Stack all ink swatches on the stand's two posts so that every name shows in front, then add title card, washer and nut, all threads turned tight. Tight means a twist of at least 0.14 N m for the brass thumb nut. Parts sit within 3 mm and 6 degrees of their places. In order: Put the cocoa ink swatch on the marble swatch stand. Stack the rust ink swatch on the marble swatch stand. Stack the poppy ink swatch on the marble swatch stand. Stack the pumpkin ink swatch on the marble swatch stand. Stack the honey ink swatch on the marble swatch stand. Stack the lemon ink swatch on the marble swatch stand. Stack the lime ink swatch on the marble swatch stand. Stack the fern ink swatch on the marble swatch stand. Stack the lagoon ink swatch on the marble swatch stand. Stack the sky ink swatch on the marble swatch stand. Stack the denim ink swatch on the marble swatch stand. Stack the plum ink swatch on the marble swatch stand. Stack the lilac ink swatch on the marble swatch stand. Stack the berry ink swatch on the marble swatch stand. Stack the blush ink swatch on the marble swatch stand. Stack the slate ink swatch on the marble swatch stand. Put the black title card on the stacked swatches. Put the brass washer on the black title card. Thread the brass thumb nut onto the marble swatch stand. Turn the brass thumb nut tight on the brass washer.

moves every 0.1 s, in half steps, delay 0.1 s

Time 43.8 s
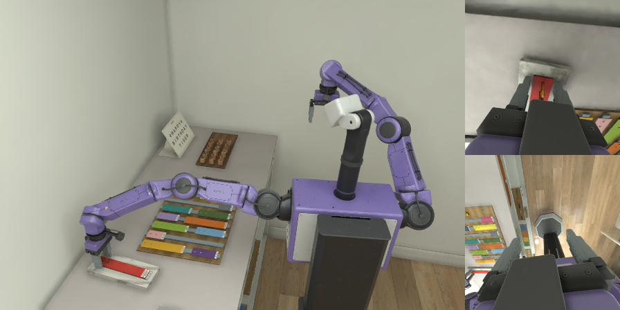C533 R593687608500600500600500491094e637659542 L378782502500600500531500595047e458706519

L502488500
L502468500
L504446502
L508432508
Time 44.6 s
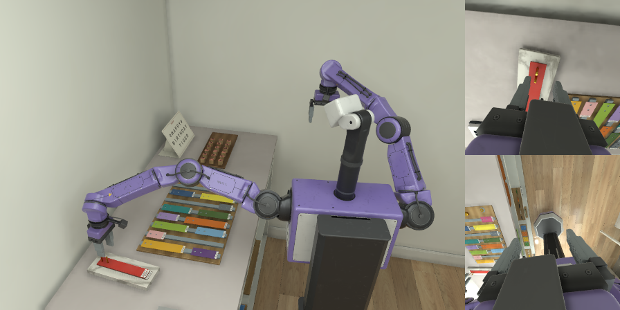C533 R593686607500600500600500491094e637659542 L384769506499600500530500595047e462695525

L608496587
L608500587500496498500
L608500585500496498500e584448580
L608500585500494498500e586456574
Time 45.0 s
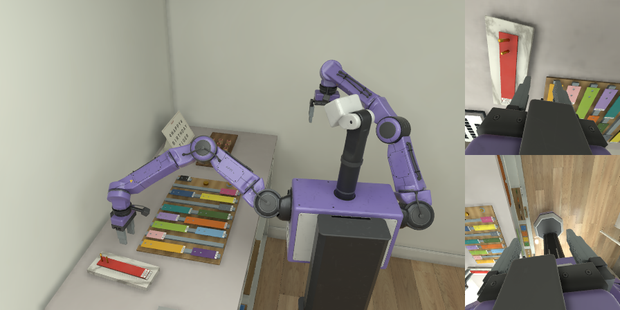C533 R593687608500600500600500491094e637659542 L401768521499600500528500596047e474682541

L608500585500494498500e590462568
L606500587500494498500e591466559
L606500585500494498500e595470551
L606500585e596474545
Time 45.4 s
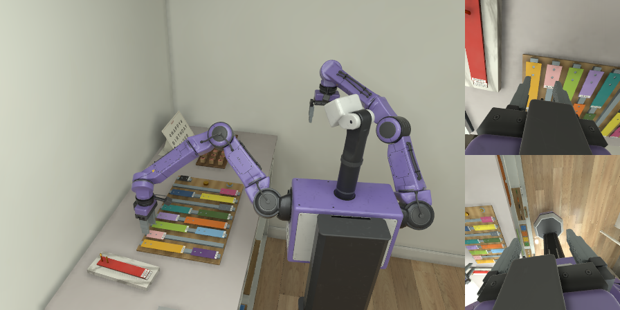C533 R593687608500600500600500491094e637659542 L417768533499600500525500597047e489674553

L606502585500494498500e598476539
L606504587e600480533
L606510585500496498500e596486529
L604520585502496498500e591494525
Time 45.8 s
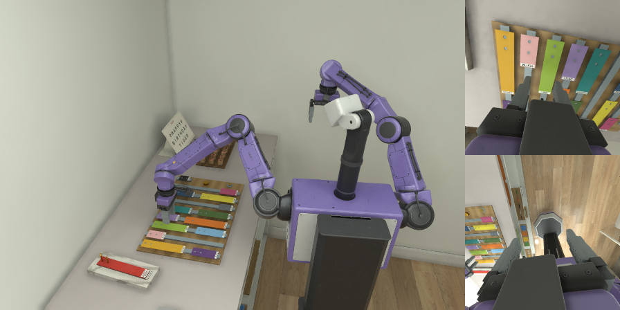C533 R593687608500600500600500491094e637659542 L437769550500600500522501598047e506670561

L590536574
L569550555
L542554534
L519546517
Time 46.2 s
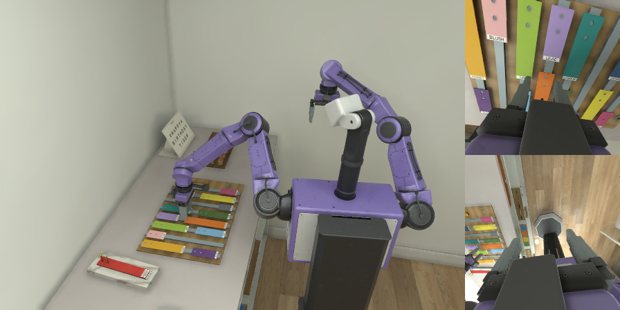C533 R593687608500600500600500491094e637659542 L452775561500600500520500598047e519670565

L506530506500500500500
hold
hold
L502500500
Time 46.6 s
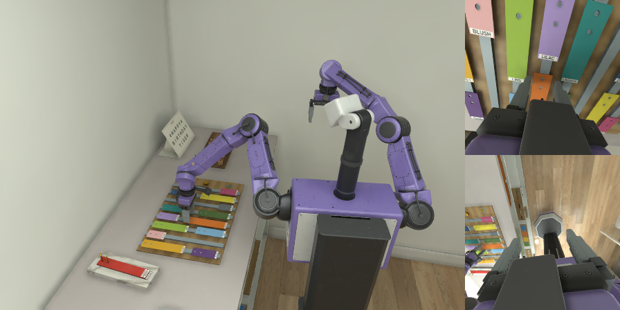C533 R593687608500600500600500491094e637659542 L453780563500600500521500598047e519672566

hold
hold
L500510500
L500518500
L500524500
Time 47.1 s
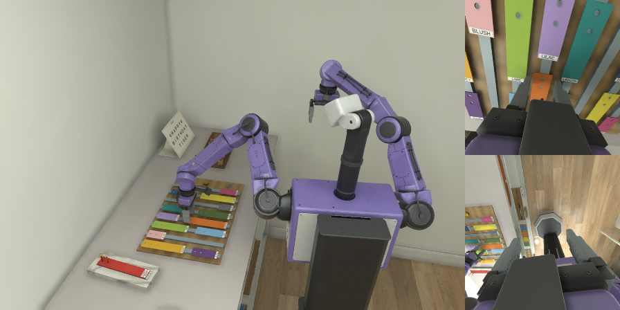C533 R593687608500600500600500491094e637659542 L453780563500600500521500598047e518673566

L500522498
L500516498
hold
hold
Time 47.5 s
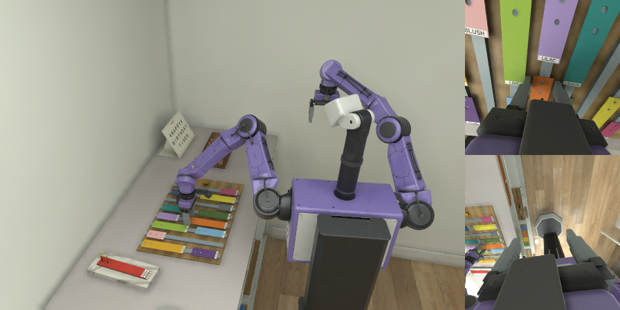C533 R593687608500600500600500491094e637659542 L453784563500600500521500598047e516674567

hold
L500498500500500500487
hold
hold
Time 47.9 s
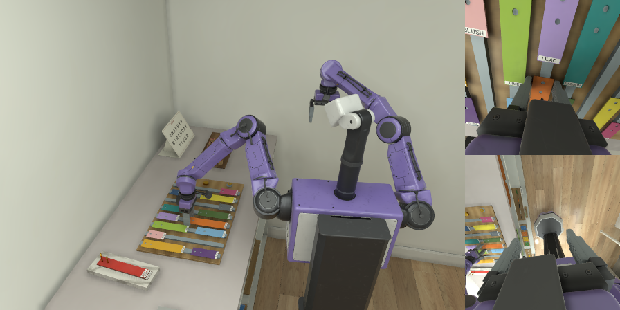C533 R593687608500600500600500491094e637659542 L453784562500600500521500598039e516674567

hold
L500488500500500500494
L500468500e518490497
L490442491e519480489
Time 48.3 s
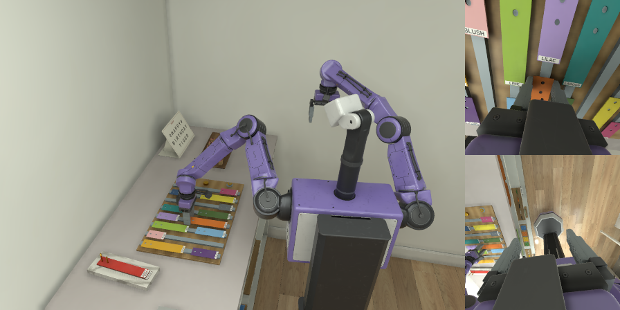C533 R593687608500600500600500491094e637659542 L453784563500600500521500598039e516674567

L473420475e511472481
L448420455500502500500e483472475
L423438436500502502500e453482474
L404464421500504502500e425496476
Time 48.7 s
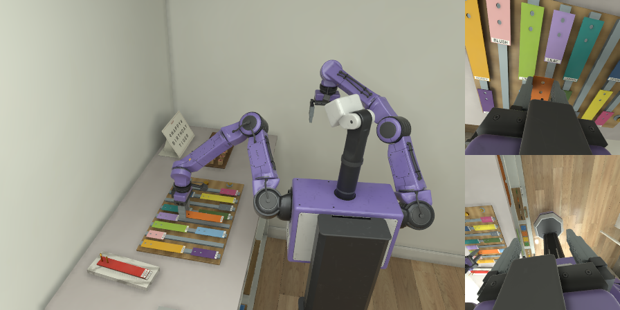C533 R593687608500600500600500491094e637659542 L448771558500600500521500598039e518670564

L396486413500504504500e409508475
L394496413500504504500e402516469
L393500411500504506500e402520463
L393500411500506506500e404524459
